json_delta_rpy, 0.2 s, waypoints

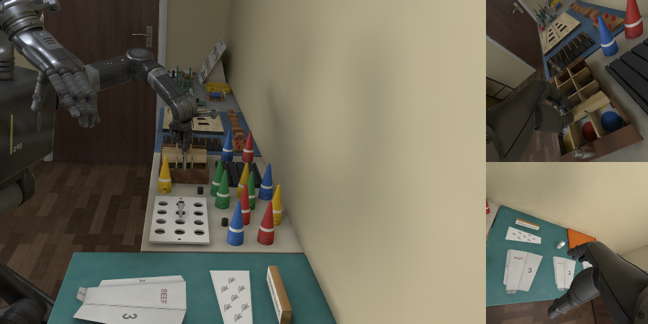R 401 -321 435, 0 0 -100, 99 -15 0, 96, tips 15 -12 123, 21 106 124, 4 106 125, -13 107 122, -28 104 102. L 410 423 96, 0 3 -100, 32 -95 -2, 0, tips 14 -41 124, 23 -54 126, 6 -55 125, -10 -43 56, -22 -42 51. Base. Camera 819 -1018 680, -12 92 -38, 98 17 10

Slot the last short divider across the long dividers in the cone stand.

{"right": {"position": {"x": -0.4, "y": -0.1, "z": 0.0}}, "left": {"position": {"x": 0.3, "y": 0.3, "z": -5.4}, "rotation": {"roll": 0.2, "pitch": 2.4, "yaw": 0.8}, "thumb": {"thumb_x": 3.5, "thumb_y": -21.2, "thumb_z": -9.1}, "index": {"index_x": -1.9, "index_y": 11.5, "index_z": -4.9}, "middle": {"middle_x": -0.3, "middle_y": 9.7, "middle_z": -4.9}, "ring": {"ring_x": -0.1, "ring_y": -0.3, "ring_z": -0.2}, "little": {"little_x": 0.5, "little_y": 0.4, "little_z": 0.3}}, "base": {"forward": -0.1, "left": 0.0, "turn_left": 0.0}}
